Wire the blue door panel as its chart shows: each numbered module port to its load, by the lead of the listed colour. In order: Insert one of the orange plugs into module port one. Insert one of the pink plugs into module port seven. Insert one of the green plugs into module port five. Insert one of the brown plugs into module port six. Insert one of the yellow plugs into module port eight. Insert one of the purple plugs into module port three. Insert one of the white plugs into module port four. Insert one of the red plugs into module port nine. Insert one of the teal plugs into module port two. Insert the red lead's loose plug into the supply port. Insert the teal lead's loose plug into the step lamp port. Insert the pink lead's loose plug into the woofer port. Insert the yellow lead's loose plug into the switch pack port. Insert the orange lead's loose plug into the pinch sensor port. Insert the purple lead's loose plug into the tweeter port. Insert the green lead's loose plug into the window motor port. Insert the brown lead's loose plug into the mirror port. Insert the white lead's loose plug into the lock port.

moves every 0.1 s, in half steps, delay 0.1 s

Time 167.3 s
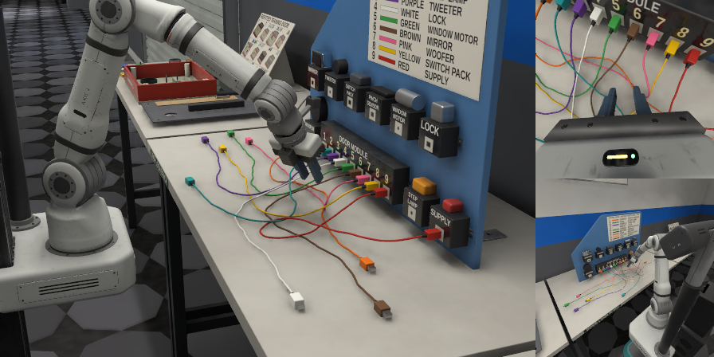C520 R523639610535585539576499435030e425543603

R433502590501478502500
R432502588501478502500
R432502588502478501500
R433502590502478499500
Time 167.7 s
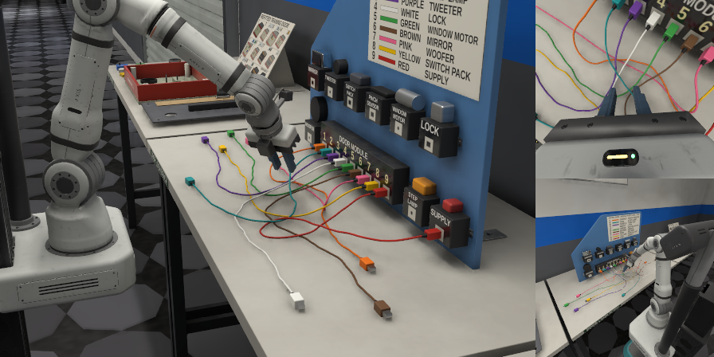C520 R508640629527586544585500448030e416540609

R433502590500478500500
R432500588500478500500
R432500588501478502500
R432502588501478502500
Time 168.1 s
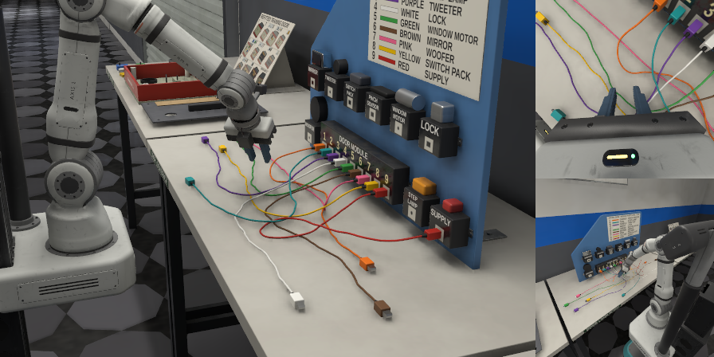C520 R494640648520586548593499462030e406538613

R432502588501478502500
R432502588502478501500
R432500588502478499500
R433500590500478500500
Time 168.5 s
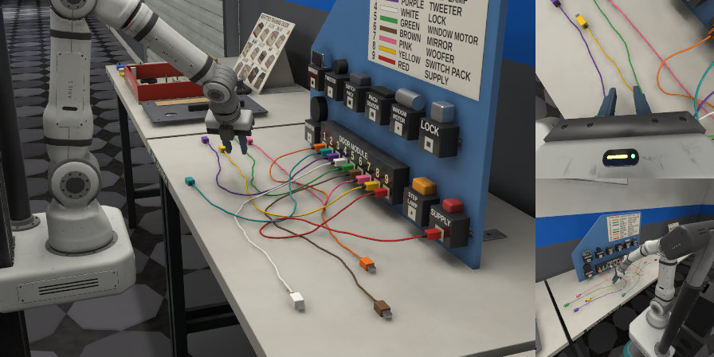C520 R477641669511586550598500480030e399537614

R433500590501478502500
R432502588502478501500
R432502588502478501500
R433502590501480502500
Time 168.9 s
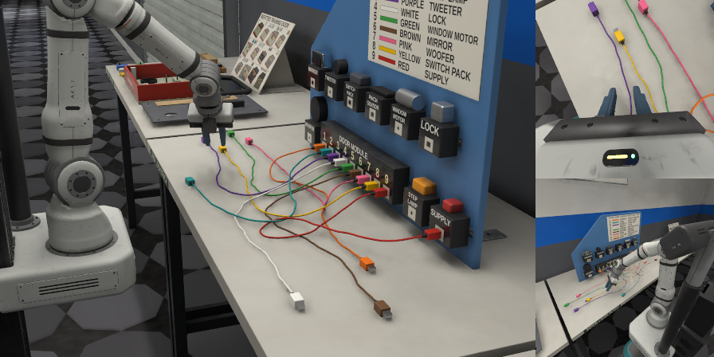C520 R464642685504586551600500494030e397537615

R433502590501480502500
R432500588502478499500
R432500588502478499500
R433500590501478502500
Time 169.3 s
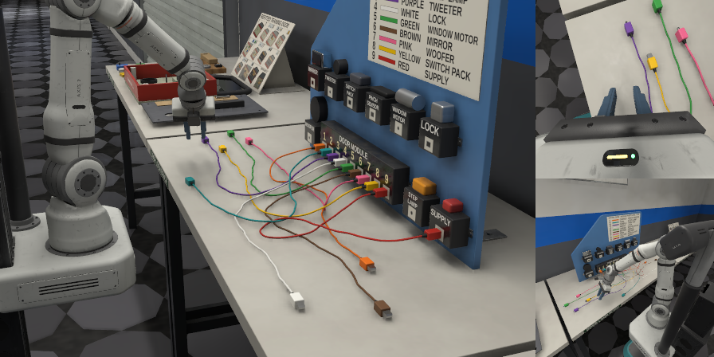C520 R447642706495586551599499512030e399537621

R433502590501478502500
R435508585502480501500
R443522575502482501500
R459536558500486500500
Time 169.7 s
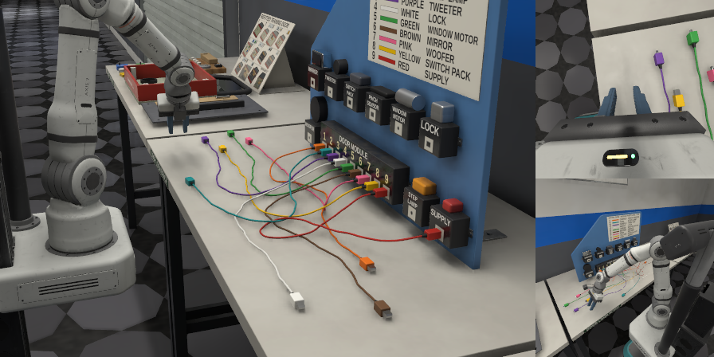C520 R434644722487586550597500525030e401538627

R479540532500492500500
R493532512
R501518502
hold
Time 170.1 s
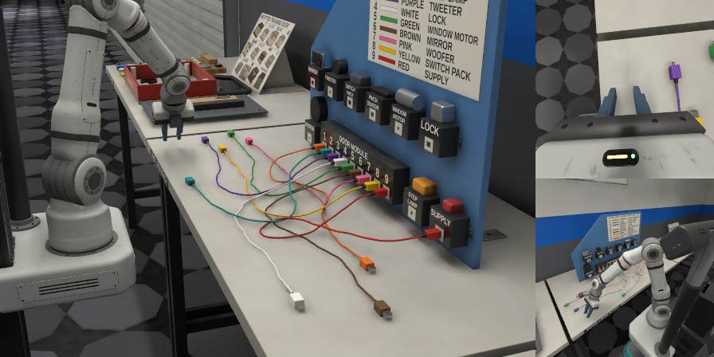C520 R430651728485586549595500530030e404541636

R500500500
hold
hold
R501480498
R503462489
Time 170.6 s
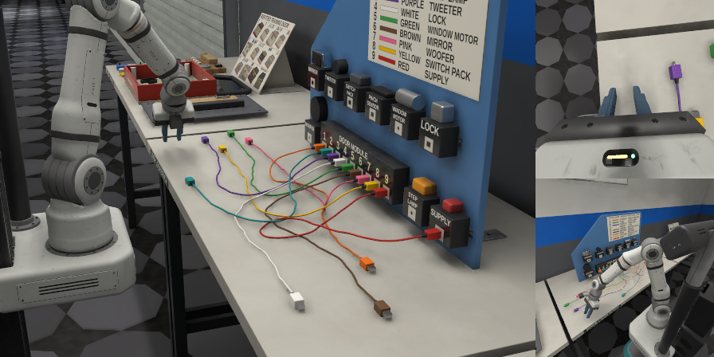C520 R430651728485586549595500530030e405541637

R510456460500498500500
R517464431500496500500
R524480411500496500500
R528494400500496500500
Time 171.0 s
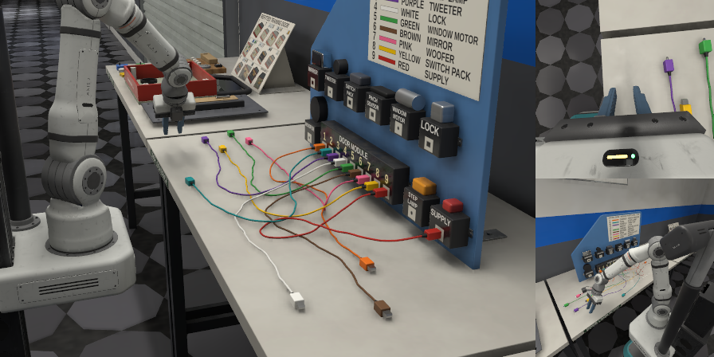C520 R433643717484586549595500531030e400538624

R528500395500494500500
R528500395500494500500
R528502395498496501500
R528502395498496499500
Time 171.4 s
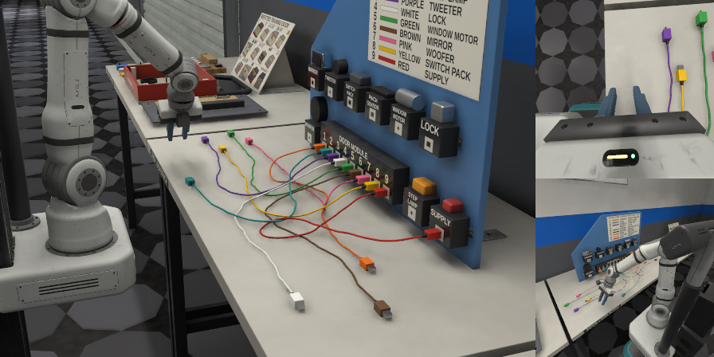C520 R438642698482585549594500535030e396537616

R528502395498494499500
R528502393498494501500
R528502393498494501500
R527504396
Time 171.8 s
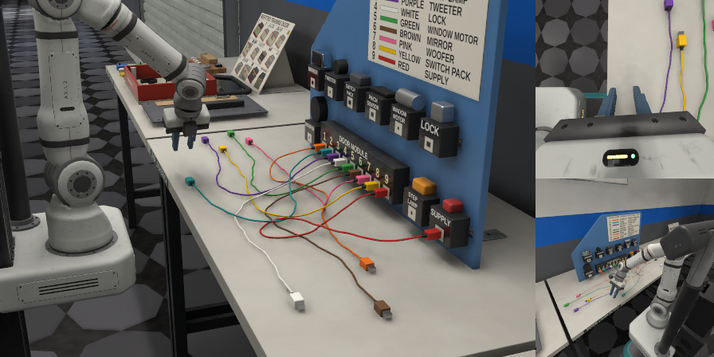C520 R444642676480585548593500538030e391537611

R526518409498496499500
R522534424498496499500
R513542453498496501500
R506540482
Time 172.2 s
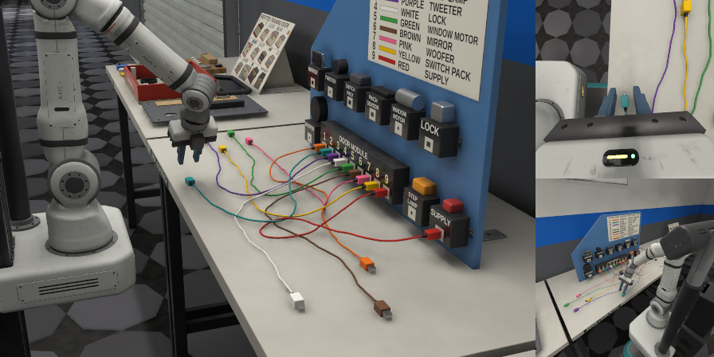C520 R450647655479585547591500541030e394537612

R503526497
hold
hold
hold
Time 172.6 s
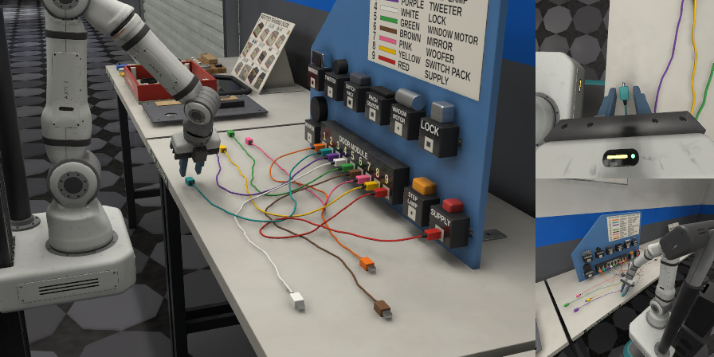C520 R450651654478586547591500541030e397537613

R500500500
hold
hold
hold
R498514501
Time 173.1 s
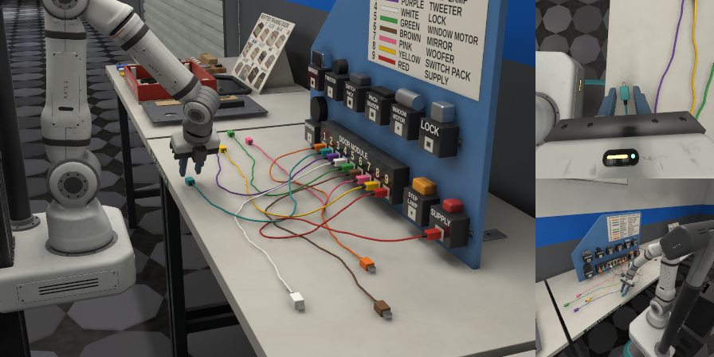C520 R450651654478586547591500541030e397537613

R496526501500498500500
R498530501
R500526500
R500514500
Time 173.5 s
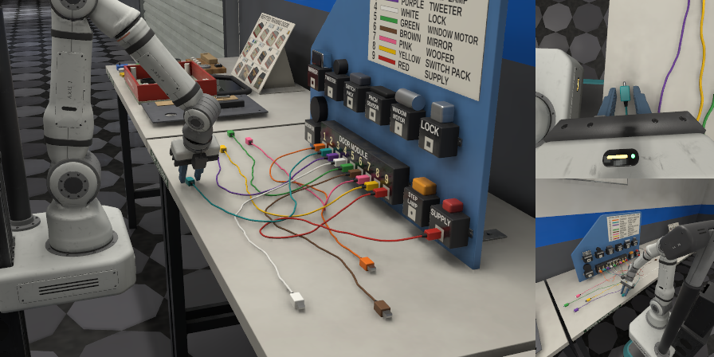C520 R450656654478586547591500542030e401537614

hold
hold
R500500500500500500470
hold
